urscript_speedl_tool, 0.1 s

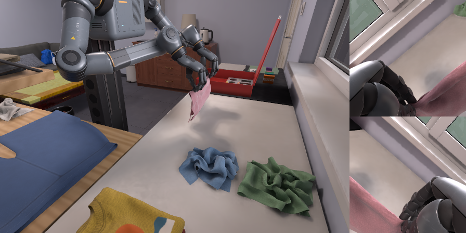R 87 263 759, 5 100 -1, 94 -5 -33, 0, tips 16 45 121, 24 57 124, 6 57 123, -13 53 121. L 170 267 953, 4 100 -3, -90 5 44, 0, tips 16 -43 121, 24 -57 125, 6 -57 124, -13 -51 121. Base. Camera 1199, 0 47 88, 100 0 0

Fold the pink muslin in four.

speedl(in_tool([0.003, -0.004, -0.009, 0.00, 0.00, 0.00]), a=5) # right
rq_move(255) # right
set_thumb([0.000, 0.000, 0.000]) # right
set_index([0.000, 0.000, 0.000]) # right
set_middle([0.000, 0.000, 0.000]) # right
set_ring([0.000, 0.000, 0.000]) # right
speedl(in_tool([0.001, 0.000, -0.008, 0.00, 0.00, 0.00]), a=5) # left
rq_move(255) # left
set_thumb([0.000, 0.000, 0.000]) # left
set_index([0.000, 0.000, 0.000]) # left
set_middle([0.000, 0.000, 0.000]) # left
set_ring([0.000, 0.000, 0.000]) # left
set_base([0.000, 0.000, 0.00])
